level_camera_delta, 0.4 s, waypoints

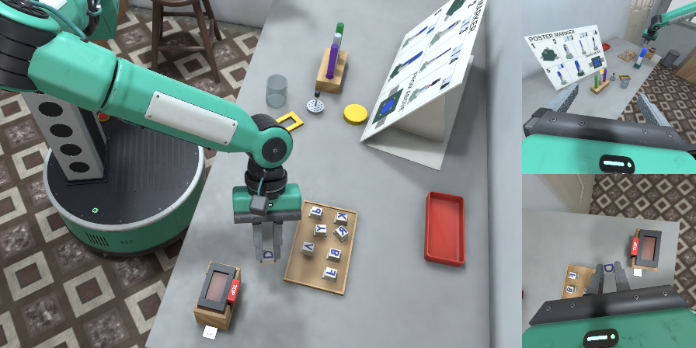R 22 793 380, 4 87 -49, -100 1 -6, 20. L 57 567 1218, 31 45 -84, -94 4 -33, 110. Base. Camera 931, 1 83 56, 100 -1 0

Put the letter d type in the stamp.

R420492477500531501489 L500500500500500500500 B500500500
